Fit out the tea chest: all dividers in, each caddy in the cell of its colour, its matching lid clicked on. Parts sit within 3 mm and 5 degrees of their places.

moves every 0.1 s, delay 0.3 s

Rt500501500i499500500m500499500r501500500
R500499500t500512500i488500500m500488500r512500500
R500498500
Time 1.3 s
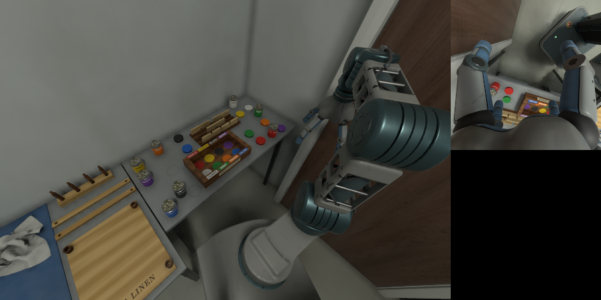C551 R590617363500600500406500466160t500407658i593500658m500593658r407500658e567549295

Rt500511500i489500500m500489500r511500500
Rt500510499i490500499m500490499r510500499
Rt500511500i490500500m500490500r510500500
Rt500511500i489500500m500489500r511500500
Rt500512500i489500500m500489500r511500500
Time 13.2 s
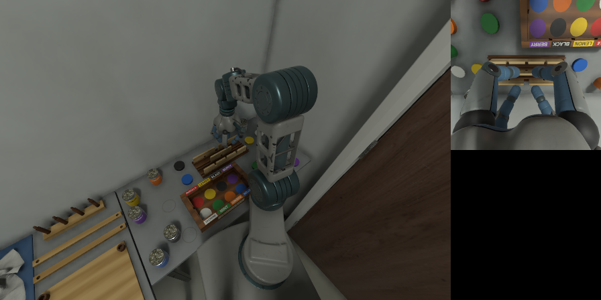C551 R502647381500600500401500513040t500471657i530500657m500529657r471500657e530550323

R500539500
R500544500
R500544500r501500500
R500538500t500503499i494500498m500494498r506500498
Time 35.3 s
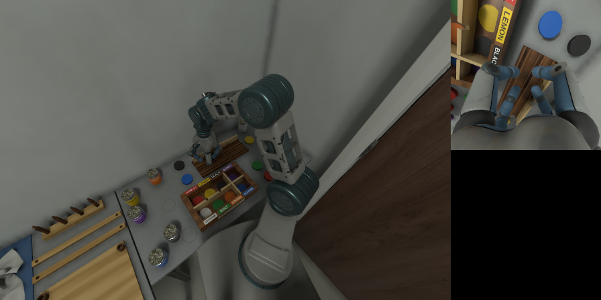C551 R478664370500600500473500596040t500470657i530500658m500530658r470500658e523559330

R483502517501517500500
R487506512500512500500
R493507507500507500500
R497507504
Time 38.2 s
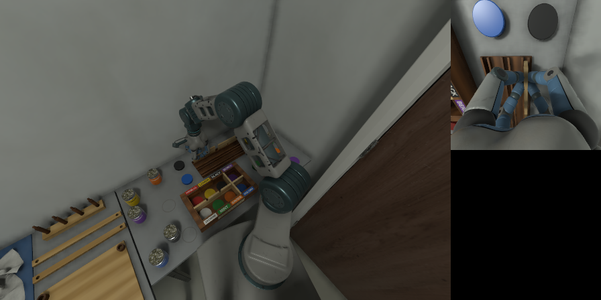C551 R466675382499600500514500599011t500485656i515500657m500515657r485500656e510570341

R513488479499483500500
R513492478499481500500
R513495478498481500500
R513496478498482500500
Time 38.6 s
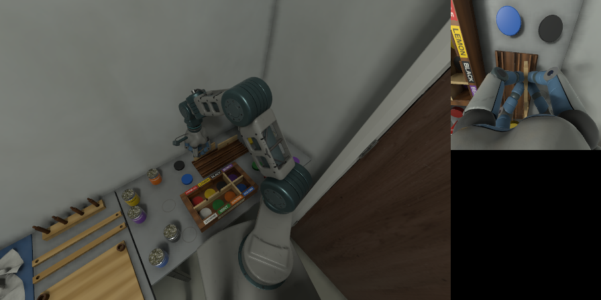C551 R468666378499600500500500600011t500485657i515500657m500515657r485500656e515564336

R513496477498482500500
R514496477499482500500
R513497478499482500500
R513497478498482500500
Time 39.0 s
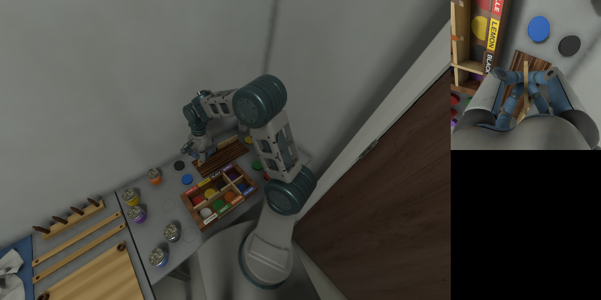C551 R474663368499600498474502596011t500485657i515500657m500515657r485500656e522559330

R513497478498482500500
R513496478499482500500
R513496478499481500500
R513496478498481499500
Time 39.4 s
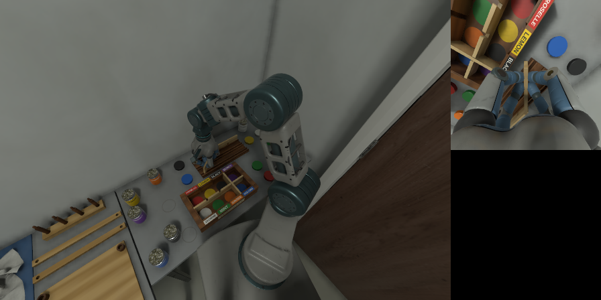C551 R480662359499600496449503586011t500485657i515500657m500515657r485500656e527556325

R513497478498482499500
R513497477499482500500
R514497477499482500500
R514496478498482500500
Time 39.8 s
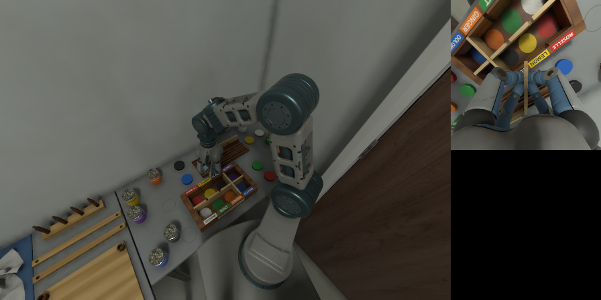C551 R486660350501600495428504569011t500485657i515500657m500515657r485500656e533553319

R513496478498482500500
R513496478499482500500
R513497478499482500500
R512499478498482500500
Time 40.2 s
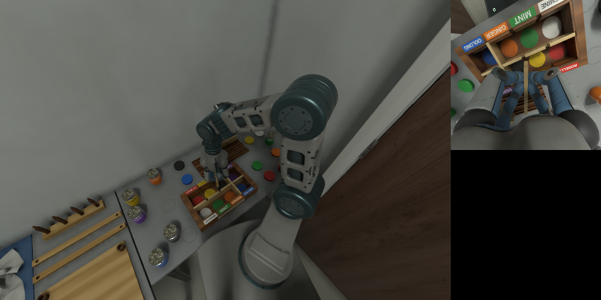C551 R492659341502600494412505548011t500485657i515500657m500515657r485500656e539551314

R511502481498484500500
R509506486499489500500
R505508492499494500500
R502507497
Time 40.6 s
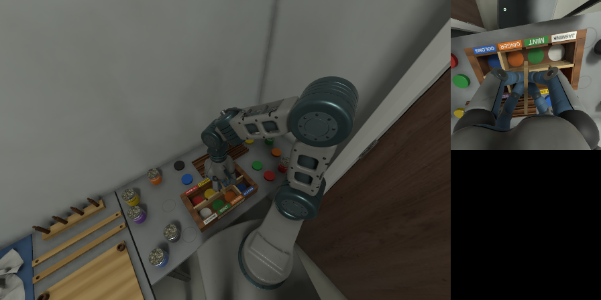C551 R497658331504600493403505523011t500485657i515500657m500515657r485500656e546549309

R500504499
R499502500500500500500
hold
hold
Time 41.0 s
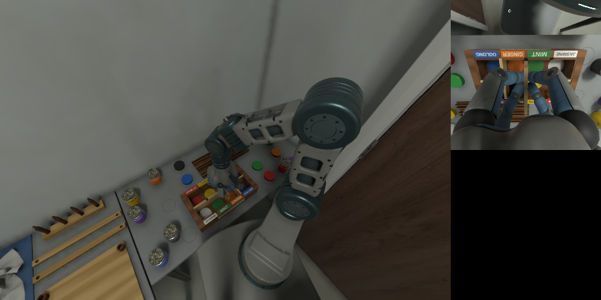C551 R500660327505600492401505512011t500485657i515500657m500515657r485500656e547549308

hold
hold
R500501500499499499500
R500502499499499498500t500511494m501484491r515500492
R500504499m501484491
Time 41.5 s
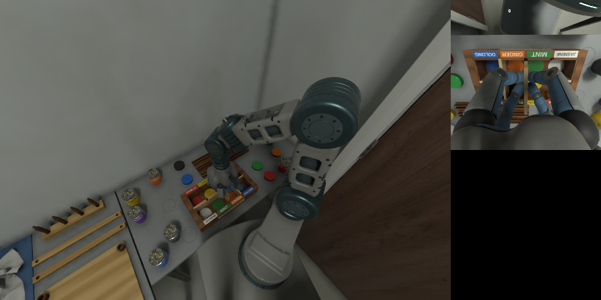C551 R500661327505600492401506512011t500485657i515500657m500515657r485500656e546549308

R500506499m501484491
R500506500m501484491
R499505501501500501500m501484491
R500506500504500503500m501484491e504502495
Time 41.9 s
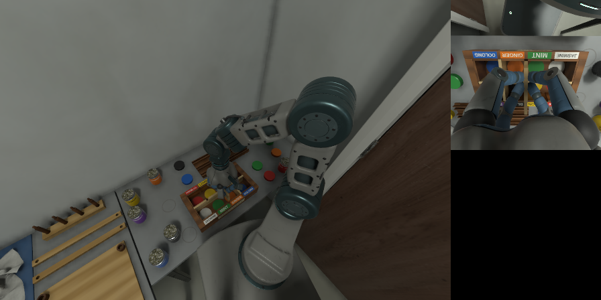C551 R500662327506599491401507511011t500485657i515500657m500515657r485500656e545550309

R502507498506500504500m502484491e508502491
R502506498505500504500m502484491e507501491
R501504499m502484491e504501495
R501502499501500501500m502484491
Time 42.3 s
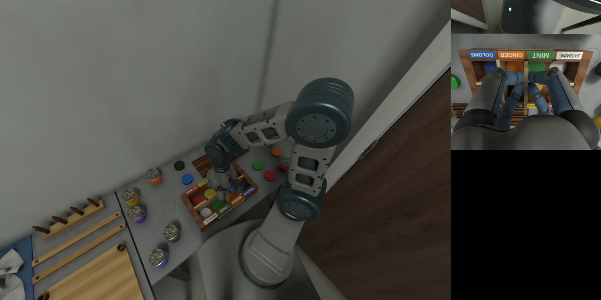C551 R500665327504600494401505511011t500485657i515500657m500515656r485500656e544550309

Rm502484491
Rm502484491
Rm502484491
Rm502484491
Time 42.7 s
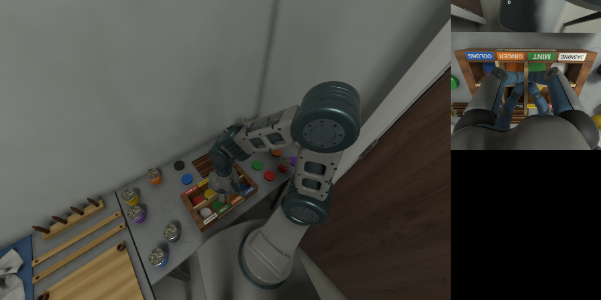C551 R501666327501600498401501511011t500485657i515500657m500515656r485500656e546550306

R500503500m502484491
R500509500m502484491
R500515500m502484491
R500518500m502484491
R500517500m502484491
R500513500m502484491e492506502
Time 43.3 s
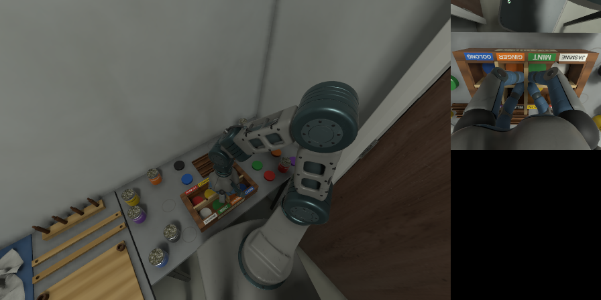C551 R500668327501600498401501511011t500485657i515500657m500515656r485500656e545551307

R500507500m502484491e496505500
R500503500i483499491m502484491e499503499
Rt500505497i491500496m501492496r508500496
Rt500499500i501500500m500499500r501500500
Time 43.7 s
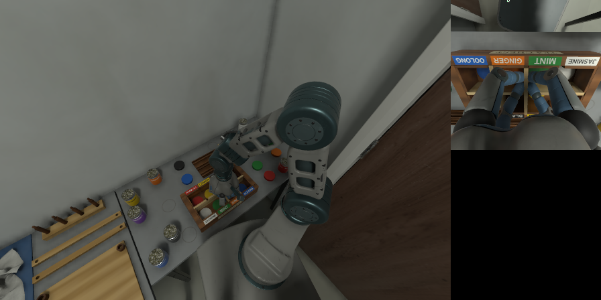C551 R501675327501600498401502511011t500485657i515500657m500515656r485500656e540553309

R500499500t500498500i502500500m500502500r498500500
Rt500496500i504500500m500504500r496500500
Rt500496500i504500500m500505500r495500500
hold
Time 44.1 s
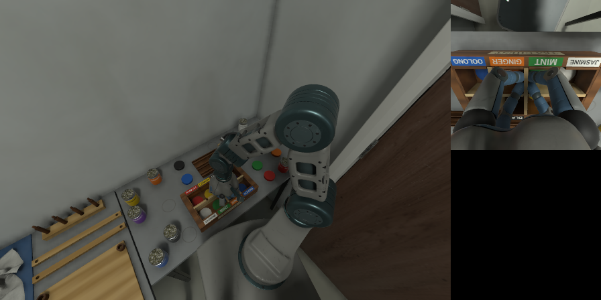C551 R500676327501600498401501511012t500484657i516500657m500516657r484500657e539553309

Rt500498500m500502500r498500500
Rt500498500i502500500m500501500r498500500
Ri502500500m500501500
Rm500502500
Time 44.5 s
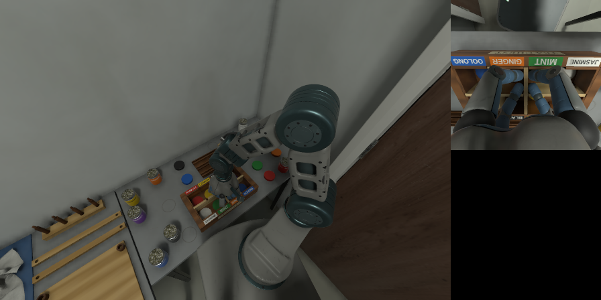C551 R500675327501600498401501511022t500480657i521500657m500521657r479500657e540553309

R500499500t500499500
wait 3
R500493500
R500486503500502500500
R500484512500507500500
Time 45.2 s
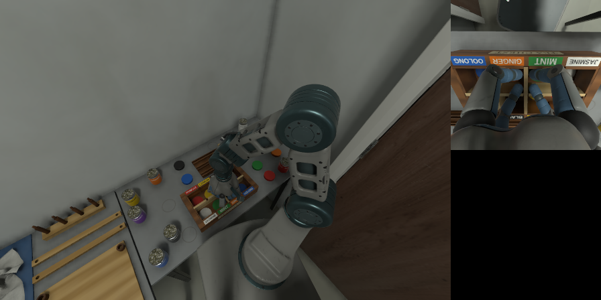C551 R500675327501600498401501511026t500477657i523500657m500523657r478500657e540553309

R500486522500513500500t500498500i502500500m500501500r498500500
R499490530500517500500
R499494533500519500500t500497500i503500500m500503500r496500500
R499497533500519499500
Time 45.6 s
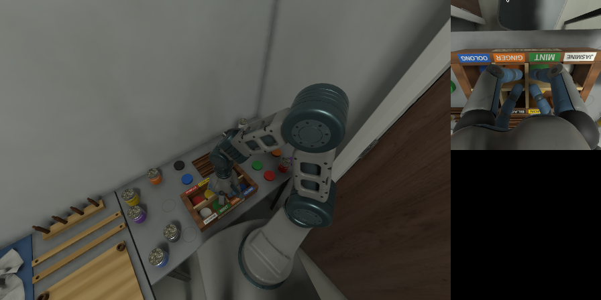C551 R500671329501600498401501515027t500477657i523500657m500523657r478500657e543552308

R499498533501519499500t500497500i503500500m500504500r496500500
R499497534501519500500
R499497534501520500500t500497500i504500500m500504500r497500500
R499497534501520500500
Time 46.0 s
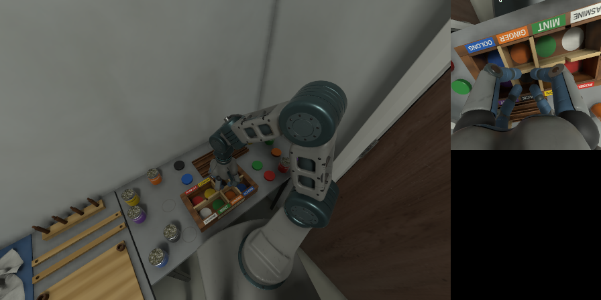C551 R500668342501600497408502540031t500475657i525500657m500525657r475500657e542553313

R499497533501519500500
R499497533501519500500
R499497533501519500500
R499497534501519500500
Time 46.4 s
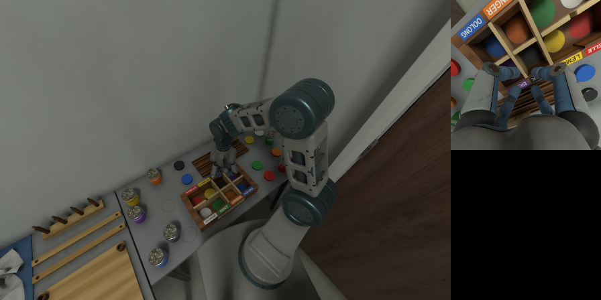C551 R499667356501600498424502564038t500471657i529500657m500529657r471500657e539555319

R499497533501519500500
R499498533501520500500
R499497533500520500500e496511518
R499497534500519500500
